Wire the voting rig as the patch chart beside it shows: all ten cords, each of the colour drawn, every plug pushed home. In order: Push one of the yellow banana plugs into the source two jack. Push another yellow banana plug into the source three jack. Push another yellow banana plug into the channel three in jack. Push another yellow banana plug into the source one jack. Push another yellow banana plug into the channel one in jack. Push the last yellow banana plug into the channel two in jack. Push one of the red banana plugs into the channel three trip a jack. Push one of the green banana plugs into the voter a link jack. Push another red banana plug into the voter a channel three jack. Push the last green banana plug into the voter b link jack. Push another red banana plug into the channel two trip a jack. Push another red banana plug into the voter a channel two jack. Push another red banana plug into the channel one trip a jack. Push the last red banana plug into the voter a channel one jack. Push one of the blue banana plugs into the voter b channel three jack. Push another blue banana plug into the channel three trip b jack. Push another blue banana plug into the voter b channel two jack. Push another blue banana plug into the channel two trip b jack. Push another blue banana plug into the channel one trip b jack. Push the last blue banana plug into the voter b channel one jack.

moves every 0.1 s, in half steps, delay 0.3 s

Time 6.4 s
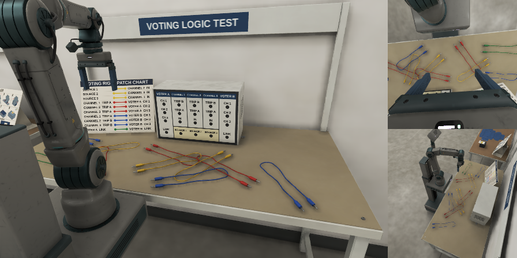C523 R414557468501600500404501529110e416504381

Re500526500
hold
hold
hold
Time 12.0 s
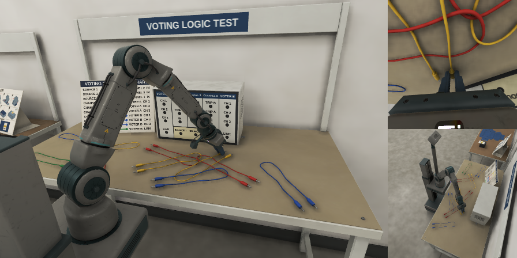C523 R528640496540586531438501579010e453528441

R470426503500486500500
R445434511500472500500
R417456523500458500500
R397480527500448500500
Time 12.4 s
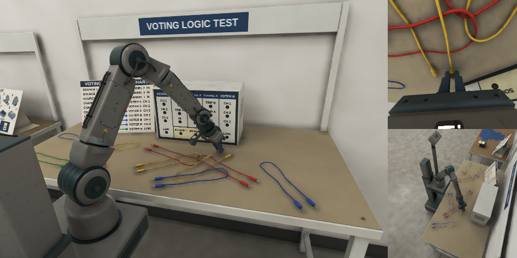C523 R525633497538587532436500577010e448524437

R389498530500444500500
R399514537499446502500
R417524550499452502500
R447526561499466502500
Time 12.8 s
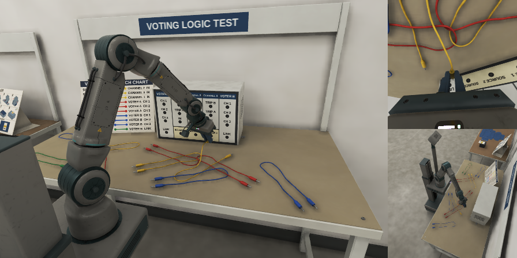C523 R508626501528586542416501555010e445519426

R481522564502482501500
R503516553
R508510533
R505502516
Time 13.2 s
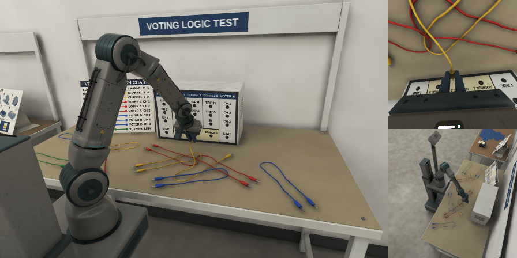C523 R494630511514587547404500529010e450521428

R502500505
R503500504
hold
hold
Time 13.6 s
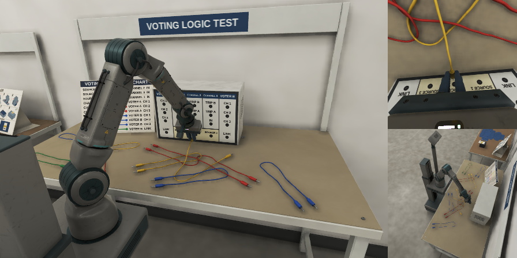C523 R495632517514587548404500527010e452523432

hold
R502500510
R503500521503498499500
R504500529
R505500527
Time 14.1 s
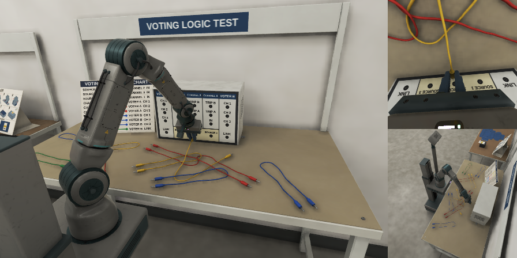C523 R495632517514587548404500528010e452524432

R505502525
R505504522
R508502520
R505500521
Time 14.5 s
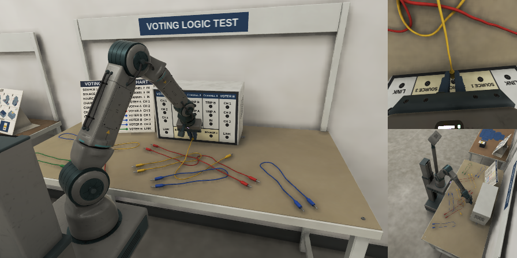C523 R496632522514586549404500527010e453525436

R508500524
R507500526
R506500523
R507500526
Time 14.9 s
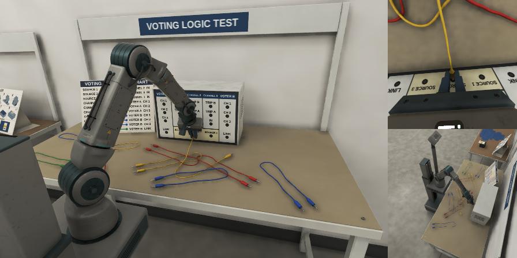C523 R497632526514586549404500527010e453527439

hold
hold
R503500508
R500500500
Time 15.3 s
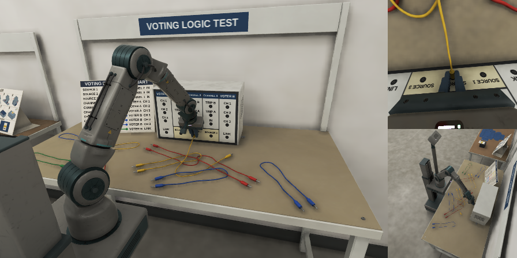C523 R498632528513587548404500527010e453528441

R499500497
hold
hold
hold
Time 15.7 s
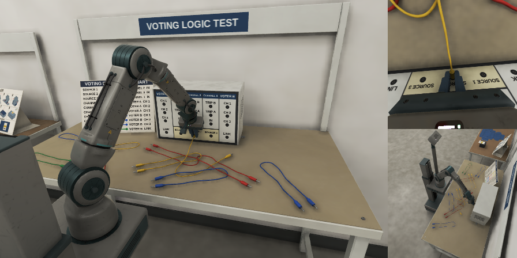C523 R498632528514586549404500527010e454528440

hold
R498500499500498500517
hold
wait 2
R498490490
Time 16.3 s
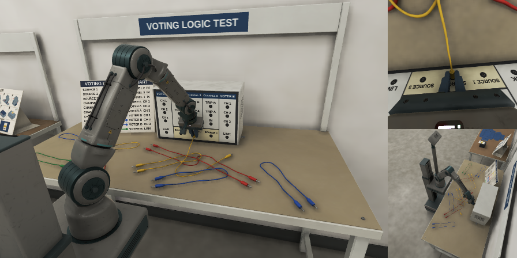C523 R498632528514586549404500526027e454528440

R492474471
R481458453500494500500
R470448438500482500500e476460432
R460454437500464500500e485466428
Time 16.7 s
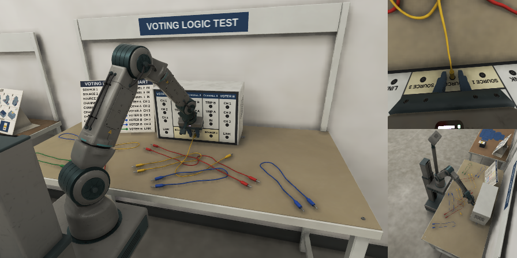C523 R497630526513586549403500526027e453526437

R450466444500450500500
R447482454500440500500
R446488460500436500500
R447490463499436502500
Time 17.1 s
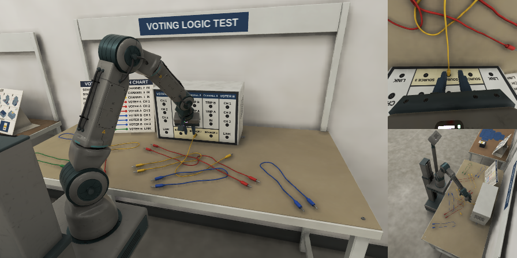C523 R490621514503586551400500505027e450519424

R446490464499436502500
R446492464499436502500
R447494463500436500500
R447496463500436500500
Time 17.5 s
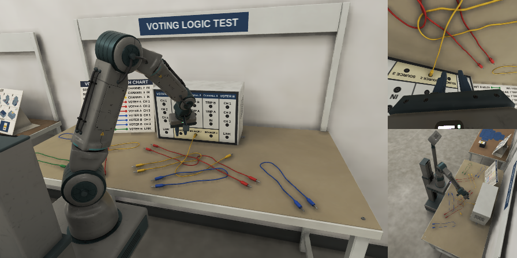C523 R479619506481586547407500463027e452518417

R447496463500436500500
R447498463500436500500
R448500461500438500500
R448502461500438500500
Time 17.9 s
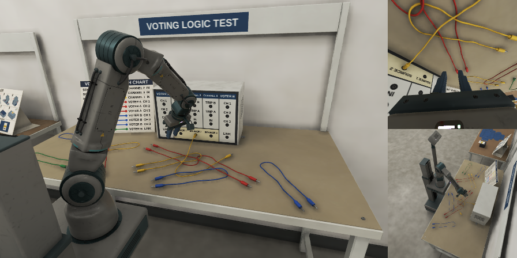C523 R469618498463586535432500427027e453519415

R448502461498438499500
R448504461498436499500
R448506461497436501500
R448508461499438502500
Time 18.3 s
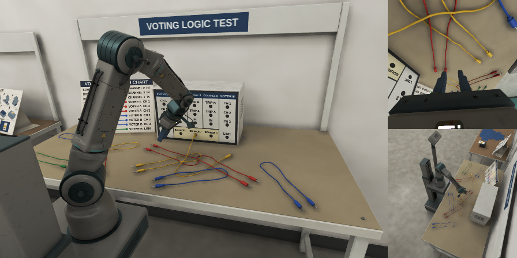C523 R459618490453587516469501405027e453519415

R448508461500438500500
R445516462500444500500
R447530467500456500500
R459536475500472500500
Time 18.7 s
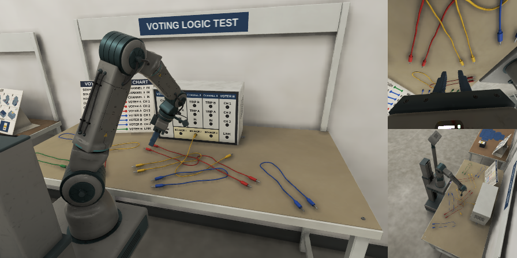C523 R448620482450586494512500401027e453519417

R478526487500486500500
R491512496
R496506498
hold
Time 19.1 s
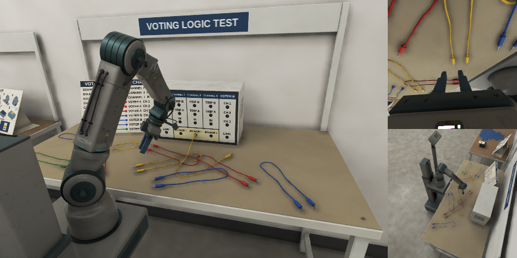C523 R440625477453587483534500406027e454520419

hold
hold
R496514498
R494532495
R490546493
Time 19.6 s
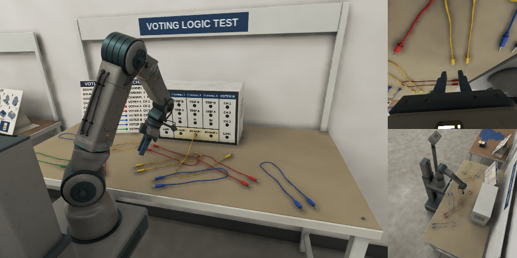C523 R440626477453586483534500406027e454520419

R488548492
R490546493
R494540495
R496532498
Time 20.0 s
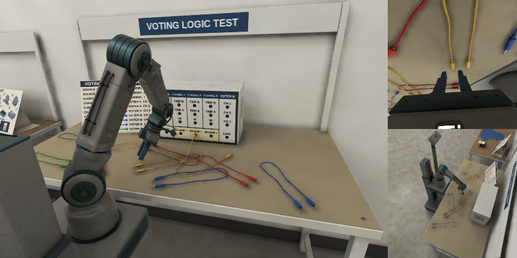C523 R438634475453586483534500406027e458522422

R498524499
R498514499
hold
R500508500
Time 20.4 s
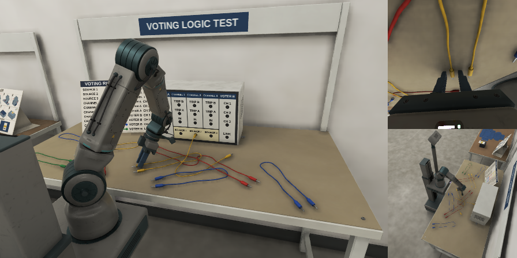C523 R437640475453586483534500406027e461525425

hold
hold
R500508500501500498473
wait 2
R498508499500500500500
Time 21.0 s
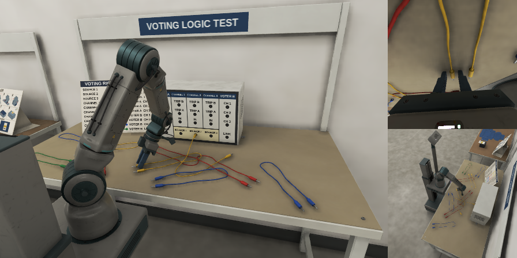C523 R437640475453586483534500406024e461525425

R500496500
R502472501
R512446504500508500500
R529428510500520500500
R547438519500536500500
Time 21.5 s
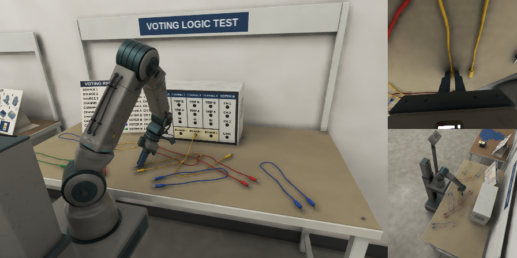C523 R437640475453587483534500406010e460524424

R560458523499550502500
R570476526499560502500
R573486528500562500500
R573488528500562500500
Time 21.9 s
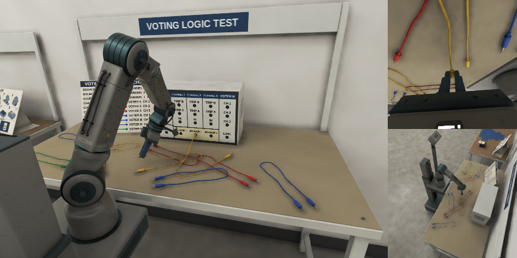C523 R444628477451587491518500402010e454520417

R572490527500562500500
R574492526500562500500
R572494527500562500500
R572494527501562498500
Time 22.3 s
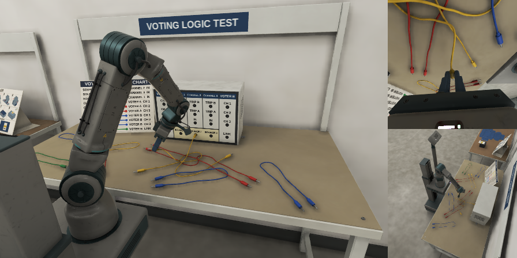C523 R458624483451586512475499403010e455519414

R573494525501562498500
R573496525500562500500
R574498526500562500500
R574500526500560500500
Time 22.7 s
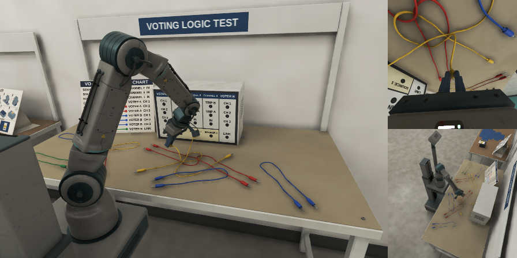C523 R472623488461587531437500422010e455519412

R573500525501560498500
R573502525501562498500
R573504525500562500500
R573504525500562500500
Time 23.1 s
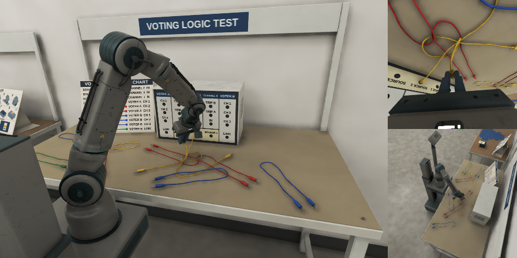C523 R487623494477587544411499455010e455519413

R573506525500562500500
R568514525501558498500
R560528528501548498500
R546536534500532500500
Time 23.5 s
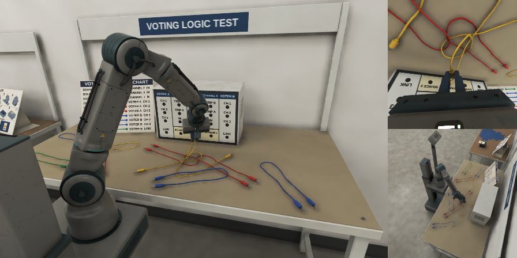C523 R501624499498587550400499497010e456520417

R530538544500516500500
R515528541
R508516529
R503504513
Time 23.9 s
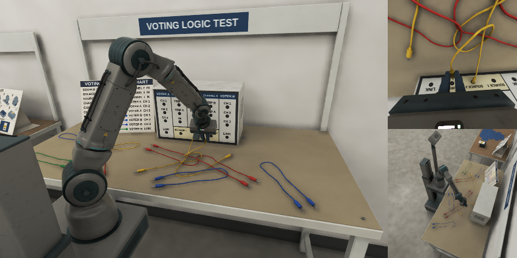C523 R512629505512587549403499526010e459525426

R502500505
hold
hold
R500500500
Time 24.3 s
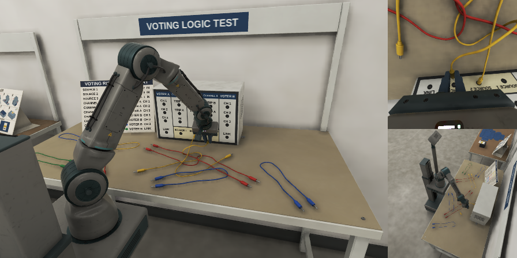C523 R514632510513586549404500527010e461527429

hold
hold
hold
R503498513
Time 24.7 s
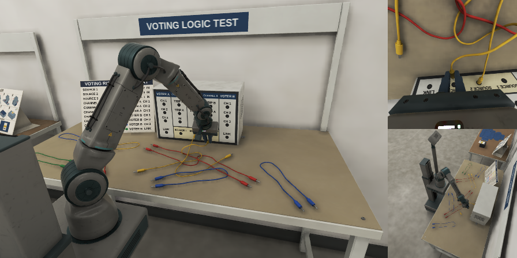C523 R514632511513586549404500527010e461527429

R505496525500502500500
R508496533
R507498530
R507502526
R506504523501500498500
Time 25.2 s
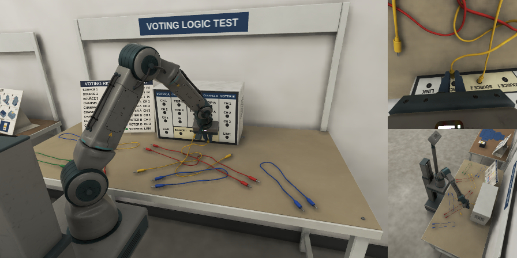C523 R514632514513586549404500527010e461528432

R507502521
R507500521
R505498525
R506498528
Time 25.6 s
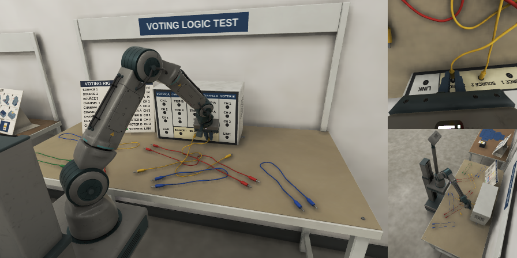C523 R516632519514586548404500528010e462530436

R506498523
R507500526
hold
hold
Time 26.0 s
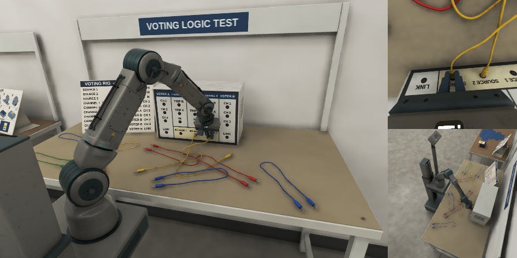C523 R517632522514587547404500528010e462532439

R503500508
R499500502
R498500499
R498498499
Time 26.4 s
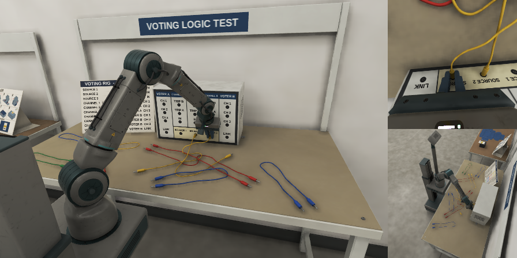C523 R517632523514587547404500527010e462532439

R498498499
hold
hold
R498498499502500501517
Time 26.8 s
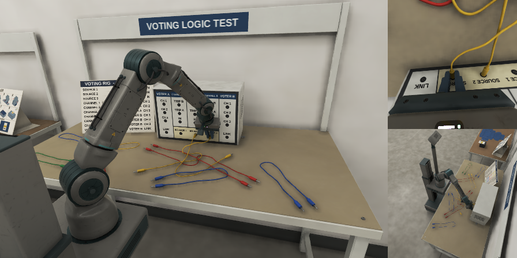C523 R517632523514586548404501528010e462531438

hold
hold
hold
R496492489
R492476471
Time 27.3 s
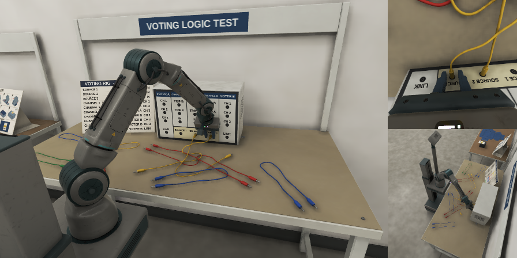C523 R517632523514586549404500528027e462531438

R492456449500504500500
R496444431500510500500
R514446418500526500500
R536456409499542502500
